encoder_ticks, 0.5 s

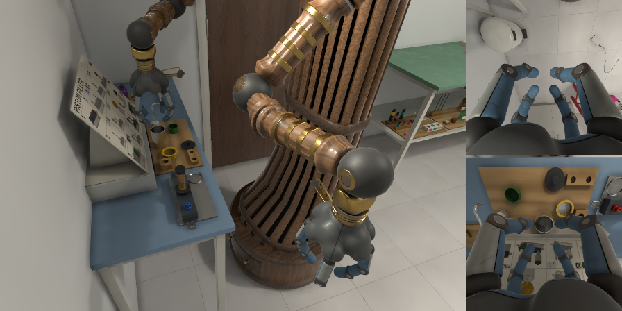R joints 58 58 -103 115 55 -93 26, 555 -194 958, 0 0 -100, 83 55 0, 69, tips 0 -44 179, 44 0 179, 0 44 179, -44 0 179. L joints -27 42 99 115 -43 -103 -56, 416 545 925, -2 -2 -100, -86 -50 2, 40, tips 0 30 179, 30 0 179, 0 -30 179, -30 0 179. Torso joints 511. Base. Camera 775 732 1514, -40 -66 -63, -86 51 2
2704,2704,880,3358,2676,986,2349,69,0,-44,179,44,0,179,0,44,179,-44,0,179,1736,2520,3176,3352,1562,870,1415,40,0,30,179,30,0,179,0,-30,179,-30,0,179,511,0,0,2048

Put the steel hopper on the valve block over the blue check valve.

2706,2681,851,3323,2644,1017,2334,69,0,-44,179,44,0,179,0,45,179,-44,0,179,1736,2520,3176,3352,1562,870,1415,40,0,30,179,30,0,179,0,-30,179,-30,0,179,511,0,0,2048
